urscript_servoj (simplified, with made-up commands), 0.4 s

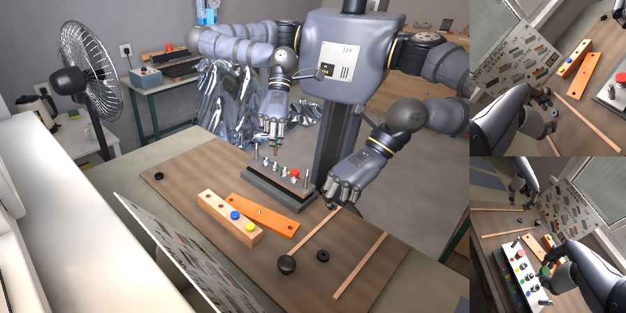R joints 94 33 -94 127 54 -78 79, 456 -26 176, 3 0 -100, 94 34 3, 17, tips 15 30 124, 24 61 125, 6 63 125, -10 43 56, -22 41 51. L joints 79 56 -81 108 69 -58 25, 560 193 146, 0 0 -100, -86 50 0, 28, tips 15 -25 124, 24 -69 125, 6 -69 125, -10 -40 66, -21 -39 60. Torso joints 645. Base. Camera 1083 280 596, -67 -48 -57, -58 81 -1
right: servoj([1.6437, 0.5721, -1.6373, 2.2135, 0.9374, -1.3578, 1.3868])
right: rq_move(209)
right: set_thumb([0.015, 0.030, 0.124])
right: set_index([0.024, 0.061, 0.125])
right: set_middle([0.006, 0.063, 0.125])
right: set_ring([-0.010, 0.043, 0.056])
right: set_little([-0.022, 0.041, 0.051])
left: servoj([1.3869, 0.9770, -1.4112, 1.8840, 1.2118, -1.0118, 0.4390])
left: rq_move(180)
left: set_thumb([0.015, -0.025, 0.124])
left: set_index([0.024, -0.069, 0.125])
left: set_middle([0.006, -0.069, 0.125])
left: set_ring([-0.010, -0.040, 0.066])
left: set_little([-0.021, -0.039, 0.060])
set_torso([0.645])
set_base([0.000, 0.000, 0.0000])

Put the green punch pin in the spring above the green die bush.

right: servoj([1.6373, 0.5730, -1.6404, 2.2123, 0.9319, -1.3535, 1.3864])
right: rq_move(250)
right: set_thumb([0.016, 0.040, 0.122])
right: set_index([0.023, 0.057, 0.124])
right: set_middle([0.006, 0.058, 0.123])
right: set_ring([-0.011, 0.043, 0.056])
right: set_little([-0.021, 0.041, 0.051])
left: rq_move(181)
left: set_thumb([0.016, -0.026, 0.124])
left: set_index([0.024, -0.068, 0.125])
set_base([0.000, 0.000, 0.0001])
